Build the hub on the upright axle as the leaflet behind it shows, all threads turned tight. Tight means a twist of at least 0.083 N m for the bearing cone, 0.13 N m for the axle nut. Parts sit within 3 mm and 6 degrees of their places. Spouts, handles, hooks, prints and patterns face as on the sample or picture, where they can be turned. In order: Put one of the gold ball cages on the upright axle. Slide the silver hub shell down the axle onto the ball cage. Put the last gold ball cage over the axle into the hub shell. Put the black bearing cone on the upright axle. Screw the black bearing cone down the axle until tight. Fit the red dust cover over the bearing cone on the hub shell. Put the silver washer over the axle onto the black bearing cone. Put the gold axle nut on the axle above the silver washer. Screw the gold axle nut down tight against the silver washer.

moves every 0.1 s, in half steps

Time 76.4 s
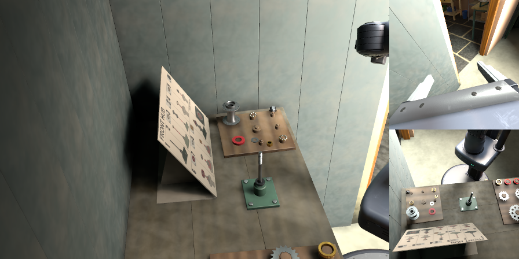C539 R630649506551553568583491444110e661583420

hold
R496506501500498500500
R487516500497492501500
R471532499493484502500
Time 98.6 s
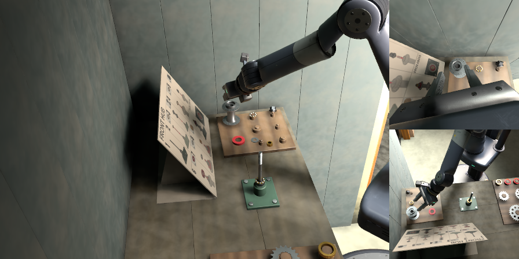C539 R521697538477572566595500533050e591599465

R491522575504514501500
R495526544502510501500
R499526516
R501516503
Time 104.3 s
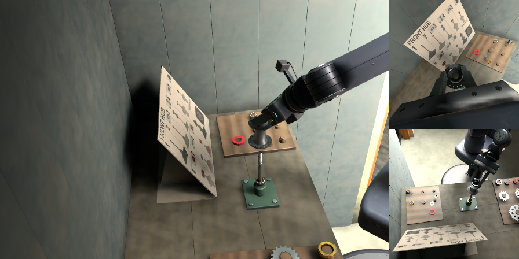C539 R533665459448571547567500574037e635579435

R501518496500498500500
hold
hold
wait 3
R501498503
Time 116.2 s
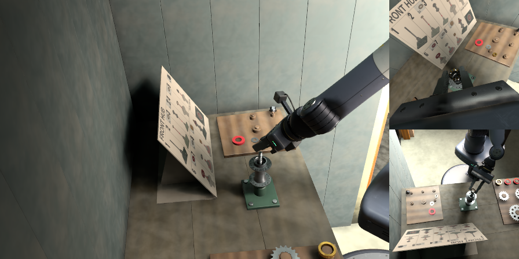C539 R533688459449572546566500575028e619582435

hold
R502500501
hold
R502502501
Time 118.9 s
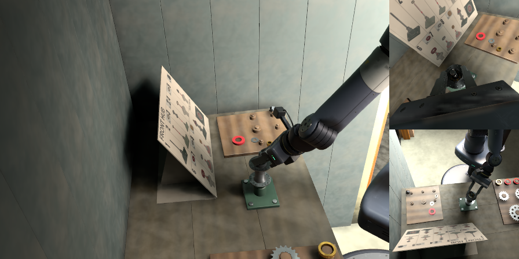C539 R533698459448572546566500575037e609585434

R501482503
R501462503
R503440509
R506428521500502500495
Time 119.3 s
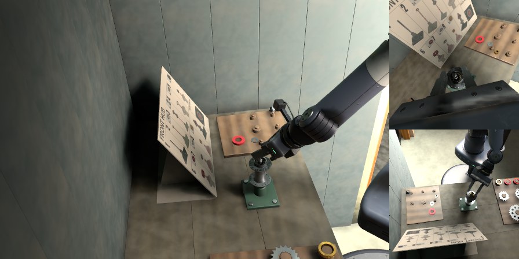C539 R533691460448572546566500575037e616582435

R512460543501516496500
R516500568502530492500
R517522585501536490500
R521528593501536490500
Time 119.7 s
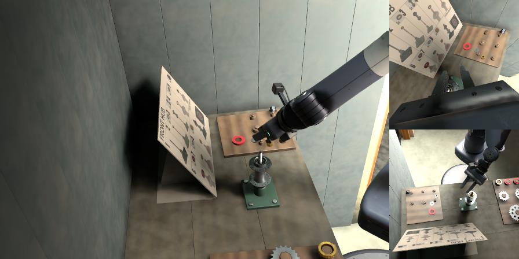C539 R536688473461574555579496562032e616582437

R525530596501536490500
R525528594501536490500
R526528592500536492500
R524530591500536492500
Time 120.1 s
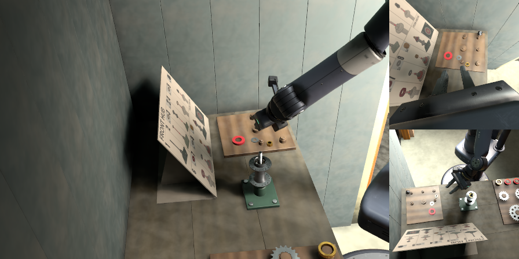C539 R541695494483576562592489538032e605586444

R524528589499536489500
R524528591499536489500
R524528589499536491500
R525528587499536491500
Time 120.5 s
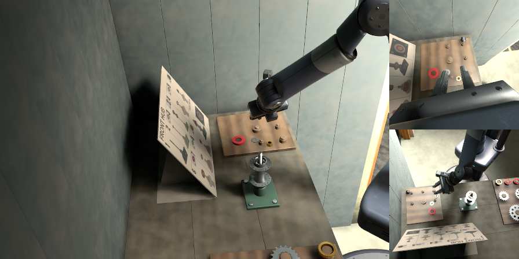C539 R546701513507578563598482512032e595593455

R524530589497538491500
R523530587496536492500
R526528586496536492500
R524528585494536492500
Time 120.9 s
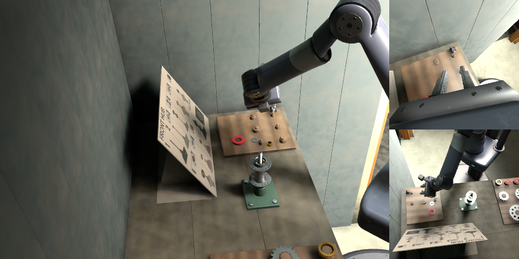C539 R551708533529578555596475484032e587604468

R522528584494536494500
R522528582494534494500
R522528572495530494500
R515528553497524497500
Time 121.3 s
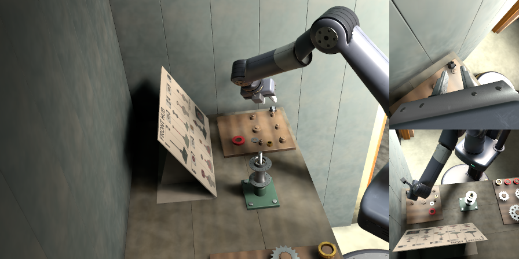C539 R556715551546579541587469462032e582619483

R509530532498514499500
R504530514
R501518503500500500500
hold
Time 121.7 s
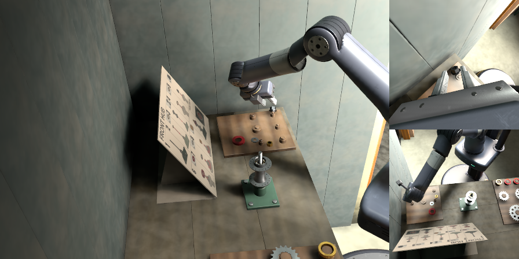C539 R556721555549579537584468457032e580626488

hold
hold
hold
hold
R503498499
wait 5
R506506502
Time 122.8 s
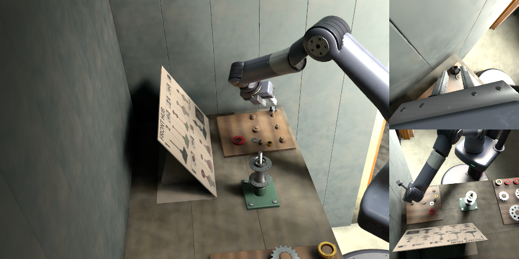C539 R557721555549579537584468457032e580625488

R511516505501500498500
R513520506
R512518508
R512516508
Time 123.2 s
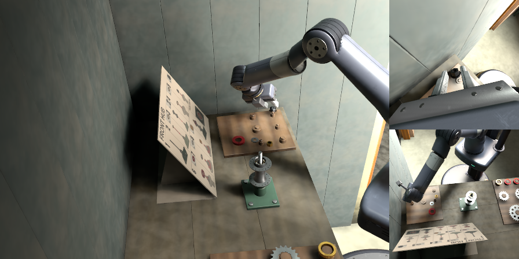C539 R559725557550579537584467457032e580628489

R511514505
R509512505
R509508505
R506504502
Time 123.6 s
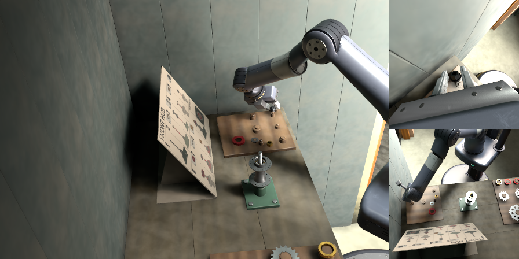C539 R561728558550579537584467457032e580629491

hold
hold
R502498501500500500483
hold
hold
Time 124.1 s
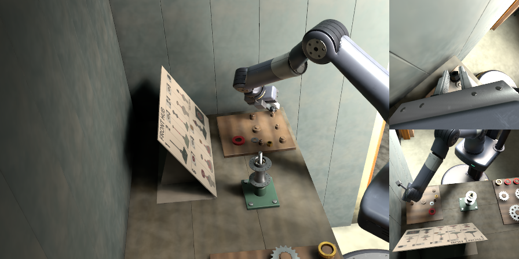C539 R561728558550579537584467457021e580629491

hold
hold
hold
R501486498
R497470495
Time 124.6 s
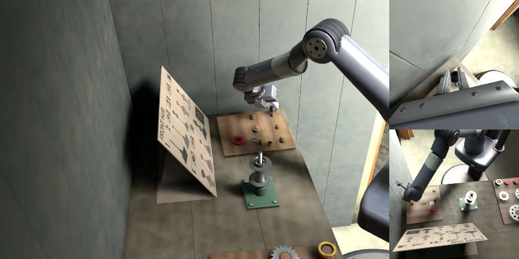C539 R561726558550579537584467457019e581628491

R492452487
R484440476503498499500
R474440456510494495500
R465446437518488491500
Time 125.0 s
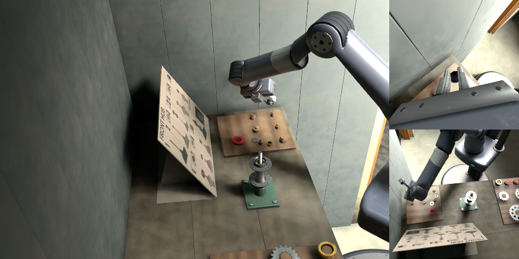C539 R556714551550575543585467458019e581621485

R461448423522484490500
R462448419522482490500
R465446418523480493500
R467446416525480495500
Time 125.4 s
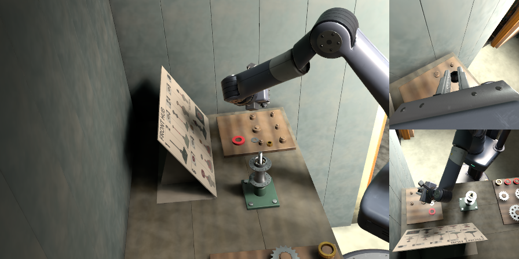C539 R547703533547563562588469465019e578612469

R469446417524478497500
R469444417524476497500
R474446416523474501500
R477450419524474503500
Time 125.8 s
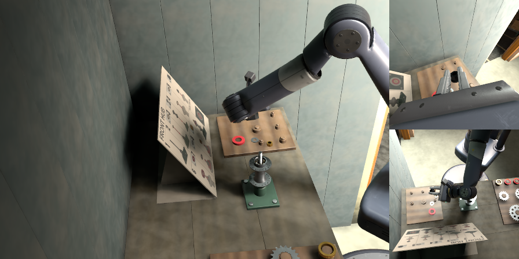C539 R540691514533549580594474478019e580604453

R479454420523474507500
R481460421518472508500
R483464421518470508500
R486468424518470510500
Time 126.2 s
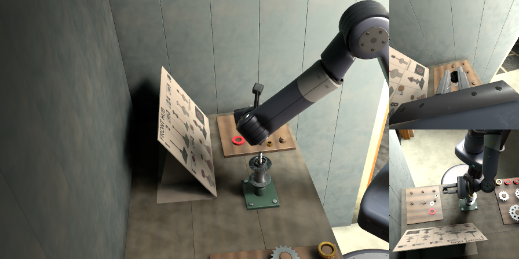C539 R536682497511537592598482496019e585598440

R488476423515470511500
R492482424513470510500
R494488425513470512500
R495496427510470514500
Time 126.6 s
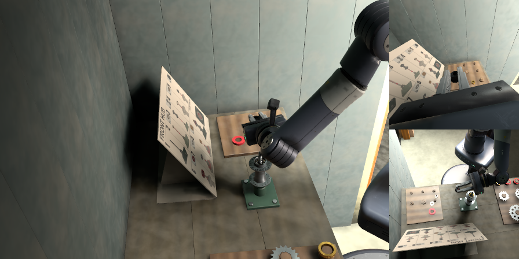C539 R533679480486527595598490517019e590594431

R497504428509468511500
R498508432507468511500
R501514435505470512500
R504518440503472511500
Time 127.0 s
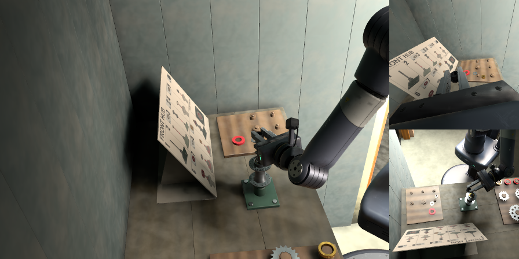C539 R533681464462520590592497539019e592594423

R504516455501480509500
R503510471501486504500
R504504487501492503500
R503500497
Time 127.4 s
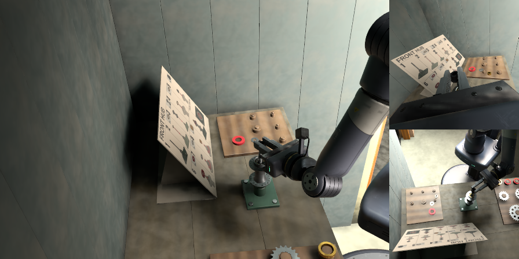C539 R533683459453517586588500548019e592595419

hold
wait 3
R501500503
R501500504
hold
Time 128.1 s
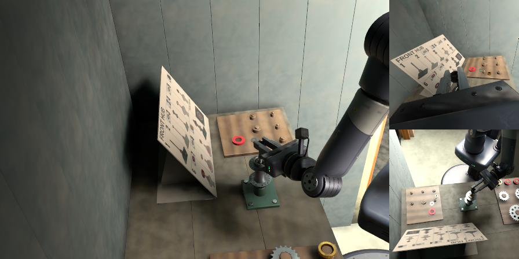C539 R533684459453517586588500548019e591595419

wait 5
R502500501
R501506503
R501510503
R501510503
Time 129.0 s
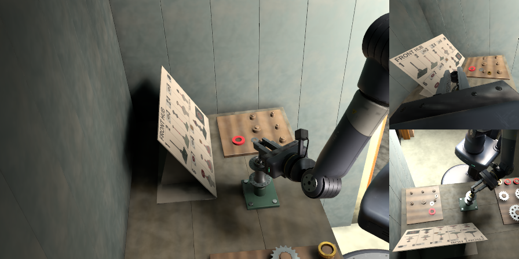C539 R533685459453517586588500548019e590596418

R502510501
R502510501
R502508501
R501508503
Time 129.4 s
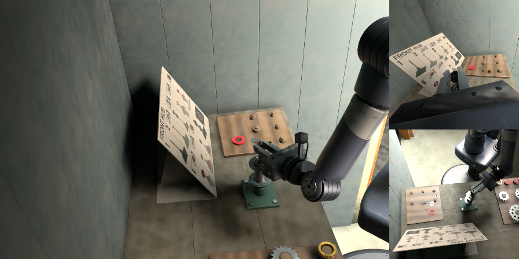C539 R533687459453517586588500548019e588597418

R501510503
R502510501
R502510501
R502510501
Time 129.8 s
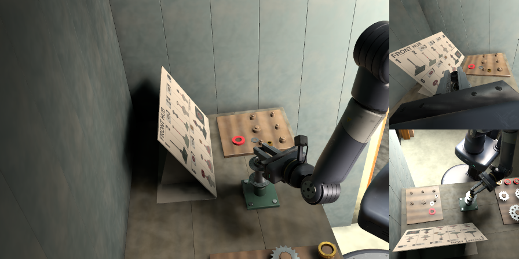C539 R533690459453517586588500548019e586599417

R502510501
R502510501
R502510501
R502510501
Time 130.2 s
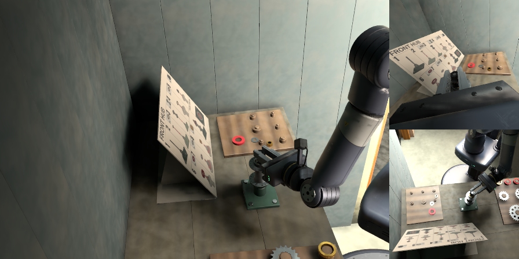C539 R533692459453517586588500548019e584601416

R502508501
R501510503
R501510503
R502510501
